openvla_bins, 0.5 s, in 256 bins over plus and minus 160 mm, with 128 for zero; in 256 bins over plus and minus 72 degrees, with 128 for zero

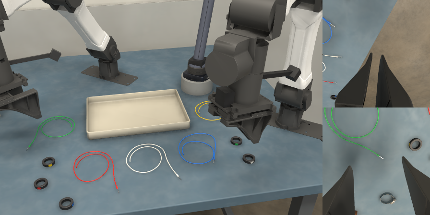R -313 3 849, 9 86 50, 66 32 -68, 75. L 181 56 688, -4 89 45, 42 43 -80, 13. Camera 553, -1 -84 -54

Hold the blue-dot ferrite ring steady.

164 187 72 125 183 141 170 100 128 185 117 213 168 45
